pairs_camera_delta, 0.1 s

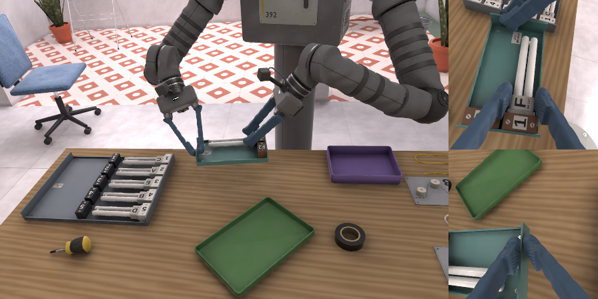R -71 2 884, 36 93 -7, -93 36 4, 3. L 68 -37 902, -60 64 47, 1 -59 81, 31. Camera 624, -9 -80 -59

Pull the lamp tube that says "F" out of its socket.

R: position x=+0 y=-1 z=-1 rotation rx=-0.1 ry=+0.5 rz=-0.3 grip=-3 | L: position x=-8 y=+0 z=+0 rotation rx=+0.0 ry=-0.1 rz=+0.1 grip=-10
